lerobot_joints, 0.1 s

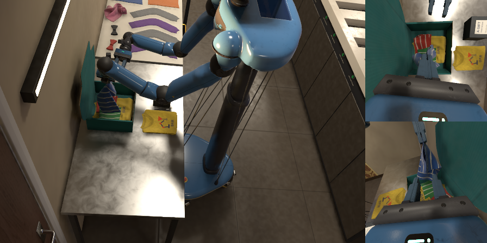R joints 13 18 76 74 -93 93, 576 -114 263, 19 94 -28, 98 -20 0, 32. L joints -10 35 84 26 -111 99, 610 30 318, 2 -43 -90, -98 18 -11, 2. Torso joints 813. Base. Camera 388 1305 1653, -11 -61 -79, -99 0 13
{"right_j1.pos": 13.4, "right_j2.pos": 17.7, "right_j3.pos": 76.0, "right_j4.pos": 73.9, "right_j5.pos": -92.8, "right_j6.pos": 92.9, "right_grip.pos": 34, "left_j1.pos": -9.8, "left_j2.pos": 34.7, "left_j3.pos": 84.1, "left_j4.pos": 26.4, "left_j5.pos": -110.7, "left_j6.pos": 99.3, "left_grip.pos": 2, "t1.pos": 812.7, "forward.pos": 0.0, "left.pos": 0.0, "turn_left.pos": 0.0}

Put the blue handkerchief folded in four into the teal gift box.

{"right_j1.pos": 13.9, "right_j2.pos": 14.2, "right_j3.pos": 79.3, "right_j4.pos": 78.2, "right_j5.pos": -92.8, "right_j6.pos": 92.9, "right_grip.pos": 34, "left_j1.pos": -9.8, "left_j2.pos": 34.7, "left_j3.pos": 84.1, "left_j4.pos": 26.3, "left_j5.pos": -110.7, "left_j6.pos": 99.4, "left_grip.pos": 0, "t1.pos": 812.7, "forward.pos": 0.0, "left.pos": 0.1, "turn_left.pos": 0.0}
